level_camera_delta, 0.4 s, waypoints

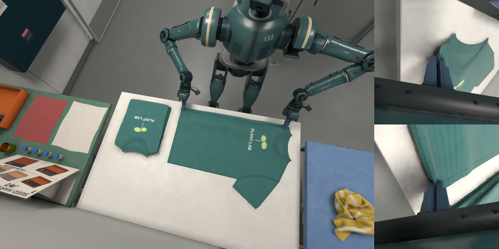R -87 1066 522, -13 82 -56, -19 -58 -79, 3. L 532 1064 378, -13 82 -56, -18 -58 -79, 4. Base. Camera 1886, -6 93 35, 100 6 0

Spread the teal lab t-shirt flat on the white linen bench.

R499496499501500500521 L500496498500500500520 B500500500
